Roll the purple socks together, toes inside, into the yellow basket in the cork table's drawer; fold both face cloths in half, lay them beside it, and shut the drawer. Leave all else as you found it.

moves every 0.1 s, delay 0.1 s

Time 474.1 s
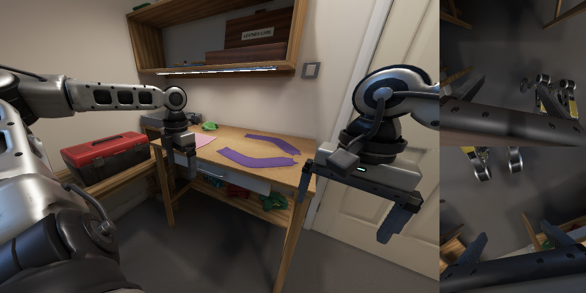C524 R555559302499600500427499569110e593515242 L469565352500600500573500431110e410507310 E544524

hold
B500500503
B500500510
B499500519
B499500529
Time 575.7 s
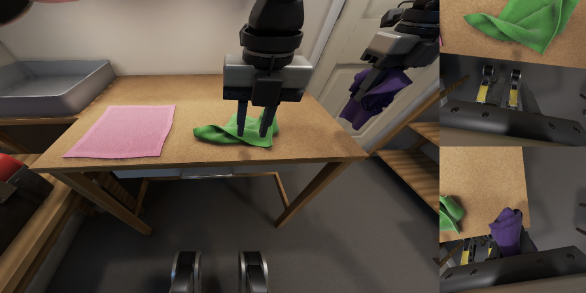C547 R588547334501600500599499511023e618513273 L516550305500600501600500494032e444495298 E500547

B493500501
B495500501
B497500501
B498500501
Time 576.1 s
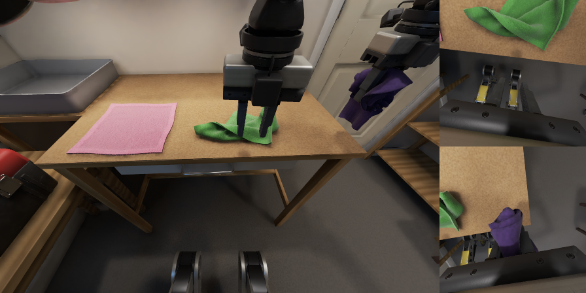C547 R588547334501600500599499511023e618513272 L516550305500600501600500494032e444495298 E500547

hold
B499500500
B498500500
B496500500
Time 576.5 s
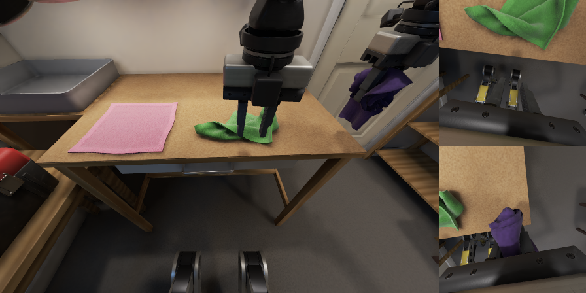C547 R588547334501600500599499511023e618513272 L516550305501600501600500494032e444495298 E500547

B495500501
B494500501
B493500502
B491500502
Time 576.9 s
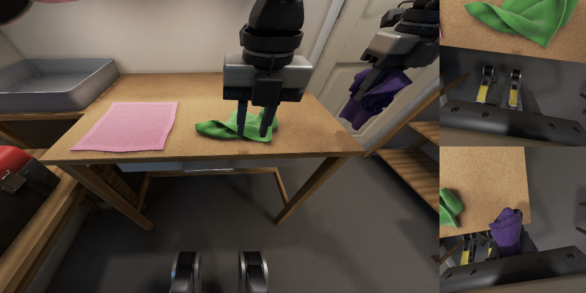C547 R588547334501600500599499511023e618513272 L516550305501600501600500494032e444495298 E500547

B490500502
B490500502
B490500502
B490500502
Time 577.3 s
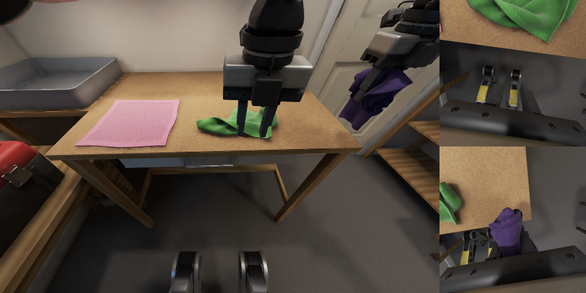C547 R588547334501600500599499511023e618513272 L516550305500600501600500494032e444495298 E500547

B490500502
B490500502
B490500502
B490500502
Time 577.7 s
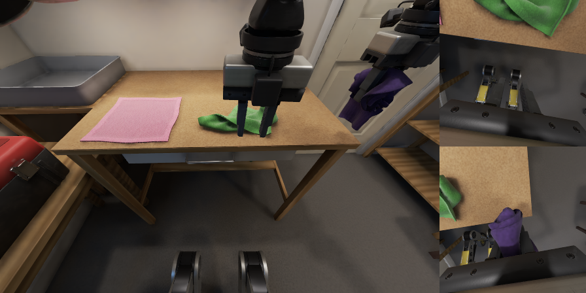C547 R588547334501600500599499511023e618513272 L516550305500600501600500494032e444495298 E500547

B491500502
B492500502
B493500502
B495500501
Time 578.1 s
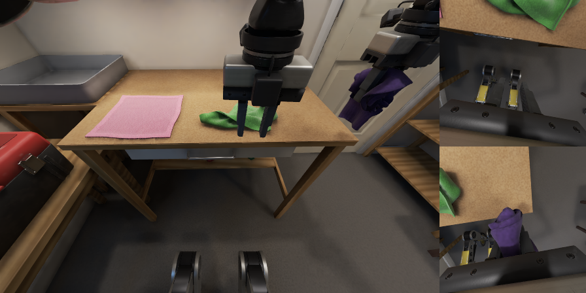C547 R588547334501600500599499511023e618513272 L516550305501600501600500494032e444495298 E500547

B496500501
hold
hold
B499500500
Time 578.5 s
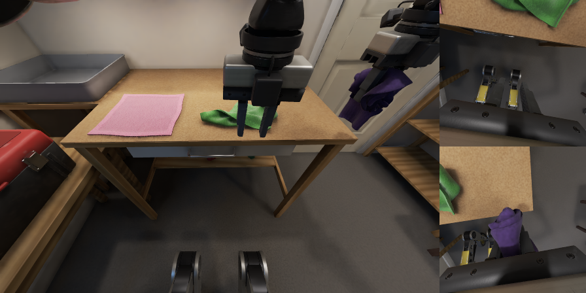C547 R588547334501600500599499511023e618513272 L516550305500600501600500494032e444495298 E500547

B497500500
B495500501
B493500501
B492500502
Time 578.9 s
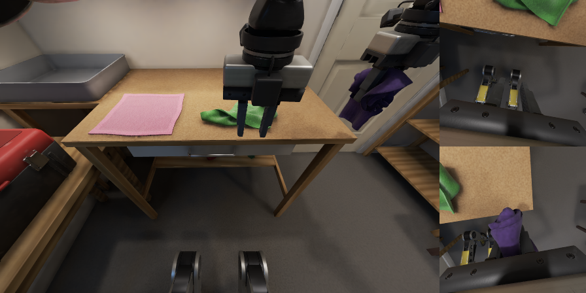C547 R588547334501600500599499511023e618513272 L516550305500600501600500494032e444495298 E500547

B491500502
B490500502
B490500502
B490500502
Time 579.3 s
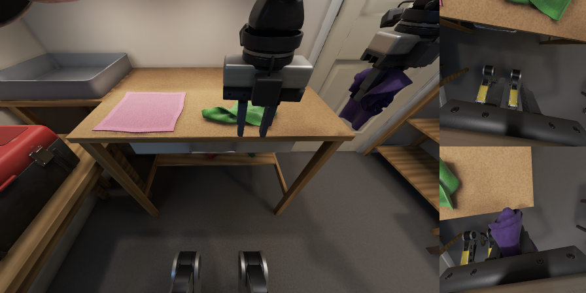C547 R588547334501600500599499511023e618513272 L516550305501600501600500494032e444495298 E500547

B491500502
B492500502
B494500501
B496500501
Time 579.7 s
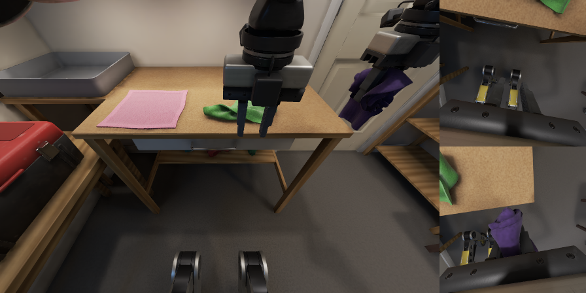C547 R588547334501600500599499511023e618513272 L516550305500600501600500494032e444495298 E500547

hold
hold
hold
hold
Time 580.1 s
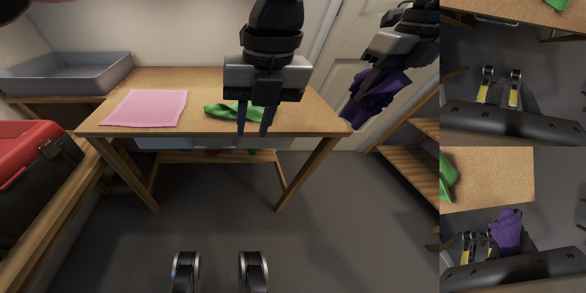C547 R588547334501600500599499511023e618513272 L516550305501600501600500494032e444495298 E500547

hold
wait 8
L494513505507511506500
L487525509513523513500
L485530511516528516500
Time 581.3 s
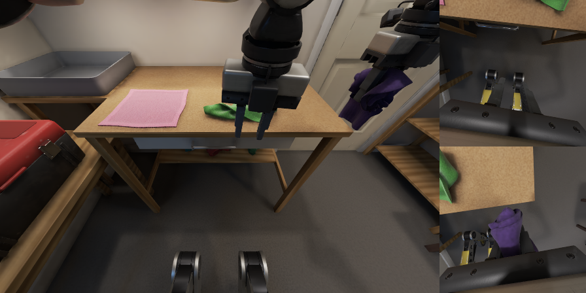C547 R588547334501600500599499511023e619513272 L514554307495600507599506484032e444495298 E500547

L486529512517527516500
L486529512517527515500e512497498
L487529512516527515500e512497498
L487528512516527516500
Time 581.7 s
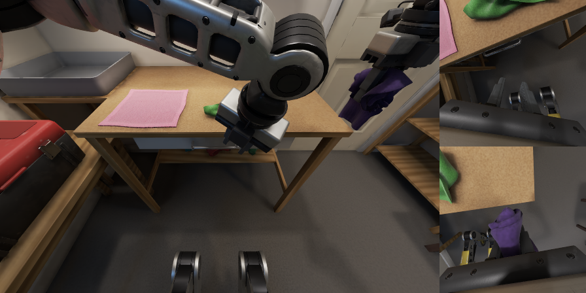C547 R588547334501600500599499511023e618514272 L507568312480590540576539449032e450495298 E500547

L489527512516527516500
L490527511516528515500
L490527511516528515503
L490527511516527515500
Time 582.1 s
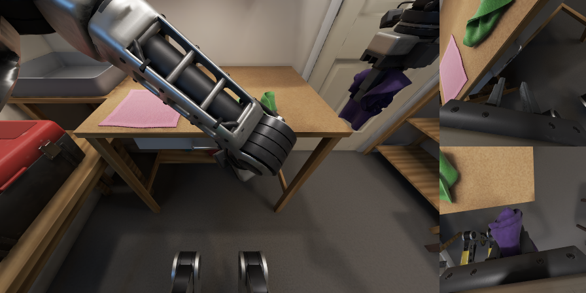C547 R588548334501600500599499511023e619514272 L503578317482575564545564438032e455496298 E500547

L491527512516526515500e515519506
L493525516515523513500e505531512
L496523521514518510500e497535515
L498520528512510506500e492536514
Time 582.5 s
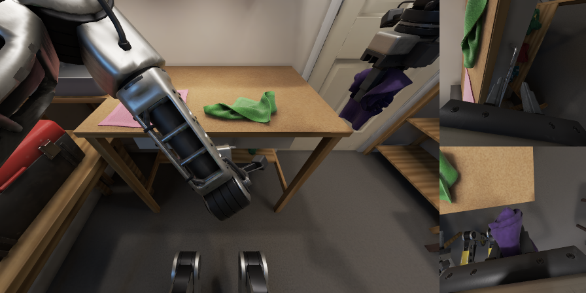C547 R588547334501600500599499511023e619513272 L499589323495555583507583445035e461503300 E500547

L499518533509504502500e484537513
L499516533507501500500e480535511
L499514531506500500500e481532508
L499512526e483527505
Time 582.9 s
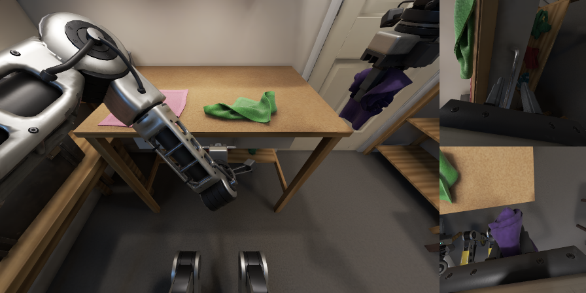C547 R588547334501600500599499511023e619513272 L499597336498544590501590456035e455518306 E500547

L499509521501500500465e485519503
L500505512e492511501
hold
hold
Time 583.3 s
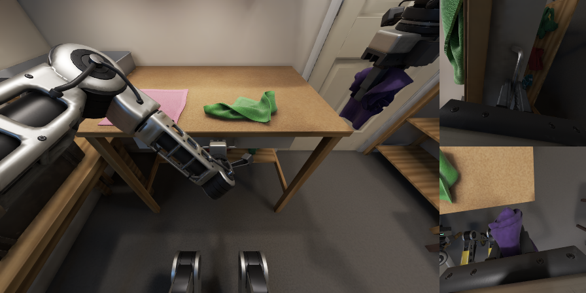C547 R588546334501600500599499511023e618513273 L498599344497541591501591459010e450526308 E500547

hold
hold
hold
hold
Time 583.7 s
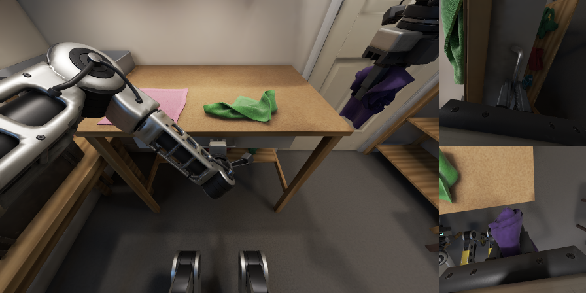C547 R588546334501600500599499511023e618513273 L498599343497541591501591459010e449526307 E500547

hold
L501503488497500500500e494505501
L501503474495500500500e492512501
Re500500500 L501504453488500500500e493508501
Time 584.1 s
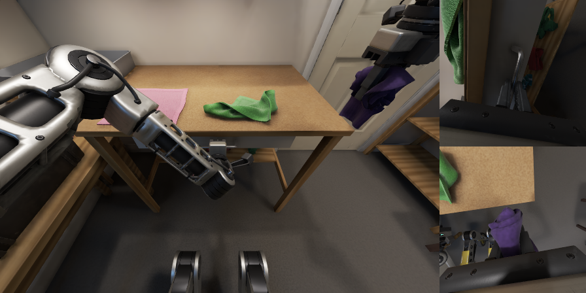C547 R588546334501600499599499511023e618513272 L498599342497542591501591458010e448527307 E500547

Re500501500 L502504439482501499500e497503500
L502505436480501499500e498501500
L502505438479501499500e504498499
L502506440478501499500e503497500
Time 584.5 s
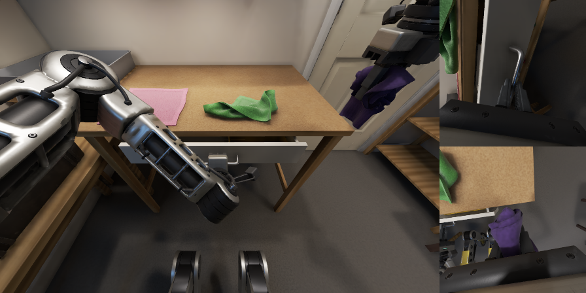C547 R588546334501600499599499511023e618513272 L498599321497560580502580440010e446528307 E500547

L502506442478501499500
L502506445477501499500
L502507447477501499500
L503507447477501499500
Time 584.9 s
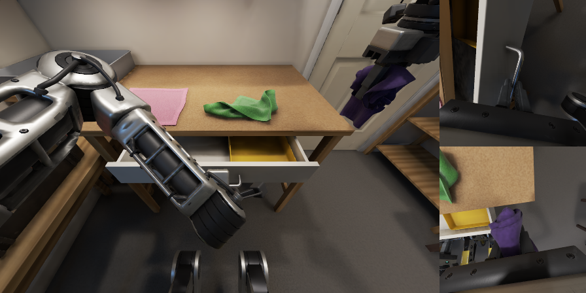C547 R588546334501600500599499511023e618513273 L499599301497579561502561421010e447528307 E500547

L503507447477501499500
L503507454480501498500
L503507463485501498500
L503507476
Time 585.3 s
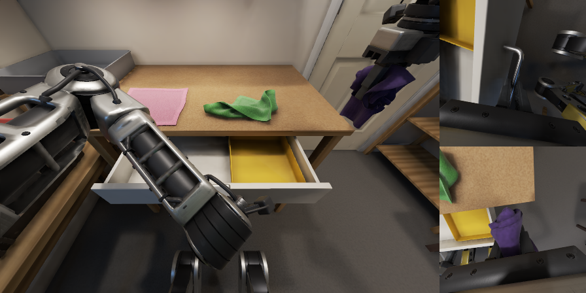C547 R588546334501600500599499511023e618513273 L499599285497592540502540409010e446532307 E500547

L502507485494501499519
hold
hold
hold
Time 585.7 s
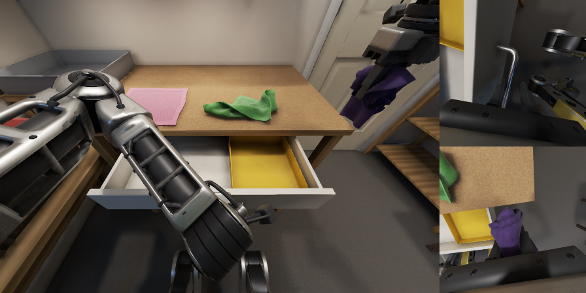C547 R588546334501600500599499511023e618513273 L500601280498594535502535406030e447534307 E500547

L500500499499500499500
hold
hold
hold
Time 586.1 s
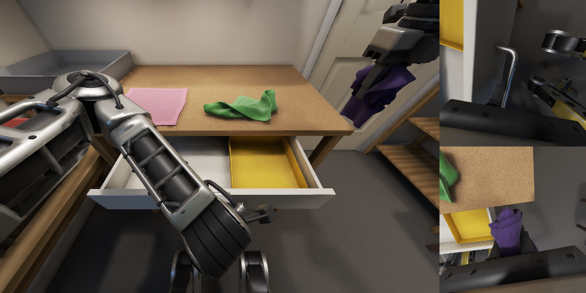C547 R588546334501600500599499511023e618513273 L500601280499594534502534406030e447534307 E500547

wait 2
R478506494500501500500e499496503 L500485496
R456512489e496495507 L500471493
R446514487500502500500 L496464494500500500500
R447515487 L492465498498500500506
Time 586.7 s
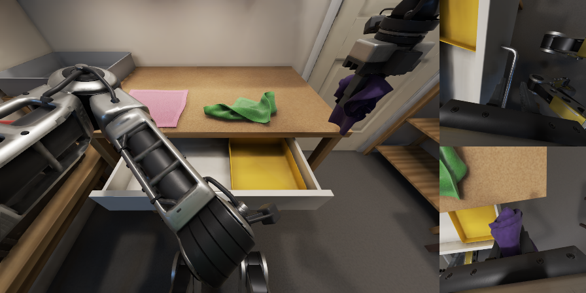C547 R576551331501600500600499509023e618513274 L500595278499594534502534406029e447532308 E500547

R447514487500502501500 L485465505492500500500
R447514487501502501500 L478467511486500500506
R447514487500502500500 L472467515483500500500
R448514487500502500500e476493523 L469466517483500500504
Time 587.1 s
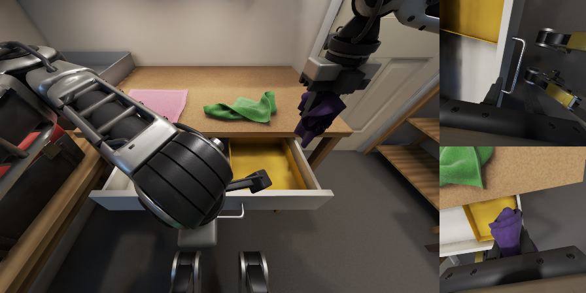C547 R554556325500600500600499506023e612513281 L492580281500598520502520402041e433525306 E500547

R453518488500502501500 L467469520485500500500
R459524490500502501500 L464475522488500500500
R467533493 L460485525
R474540495 L457492527
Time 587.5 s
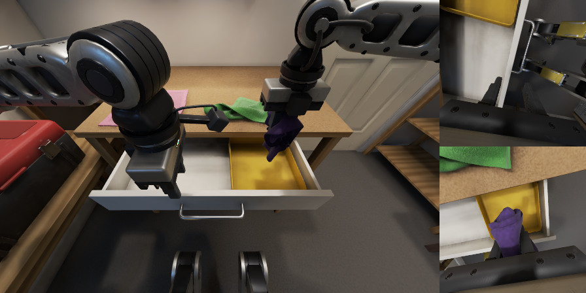C547 R534566320500600500600500503023e602512291 L477567289501600500502500400045e408524297 E500547

R482546498 L456496528500500501500
R489550499 L456497529
R498548500 L456497529
R507541500e504516500 L456496529
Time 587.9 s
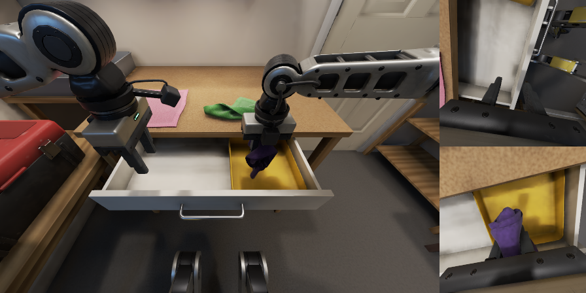C547 R527586319500600499600500503023e596519297 L458565301500600500502500400045e392527284 E500547

R517533501 L456496529
R524528501 L455497529
R524525500 L456497529
R520521500500500500532 L456497529
